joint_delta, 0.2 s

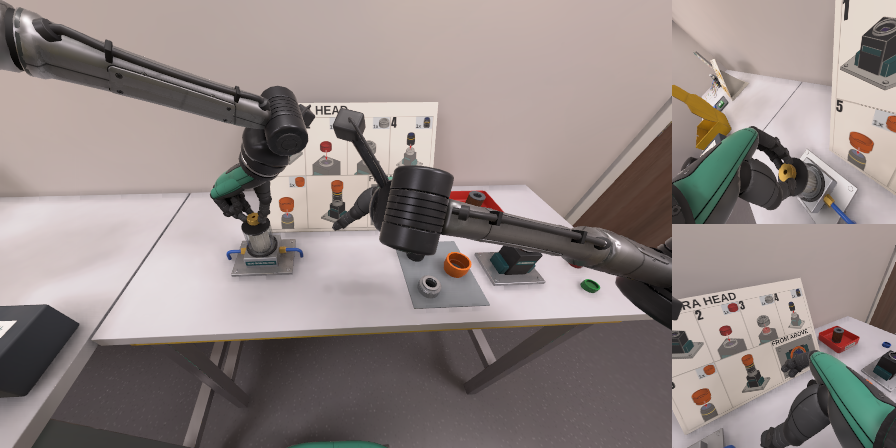R joints 78 41 -70 135 30 -102 134, 479 -51 157, 44 46 -77, 71 -70 -1, 84, tips 15 -3 124, 24 96 125, 7 96 125, -10 40 66, -21 39 59. L joints 137 21 -129 103 97 -90 137, 503 146 127, 0 -1 -100, -34 -94 1, 17, tips 15 -32 124, 23 -62 125, 6 -64 124, -10 -43 56, -22 -42 51. Torso joints 223. Base. Head -2 34. Camera 153 -3 429, 73 -2 -68, -3 -100 0

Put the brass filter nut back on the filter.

R501498500499500498500501t500500500i500500500m500500500r500500500l500500500 L509612519619345593303485t501480493i499507498m500511496r500501500l501500500
